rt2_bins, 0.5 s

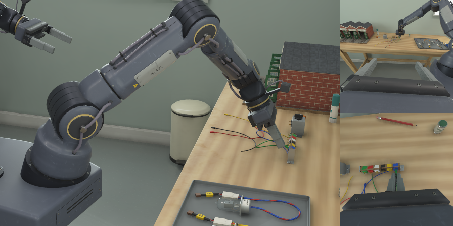R 498 -592 908, 9 -52 -85, -99 -17 0, 3. L 427 91 1122, 16 -93 -34, -99 -15 -3, 110. Camera -887 -841 1504, 86 37 -35, 40 -91 3

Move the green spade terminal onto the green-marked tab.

0 126 140 133 127 128 128 254 128 130 128 128 128 128 0
